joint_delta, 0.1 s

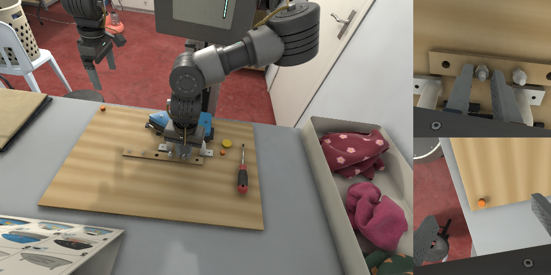R joints 122 37 -125 137 -62 7 -93, 390 -260 964, 0 0 -100, 99 11 0, 110. L joints 93 2 -116 82 -65 7 -9, 533 43 828, 0 0 -100, 0 -100 0, 22. Torso joints 713. Camera 917 126 1367, -66 -3 -75, -17 98 11

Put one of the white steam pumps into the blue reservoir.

L500500500499500501499478
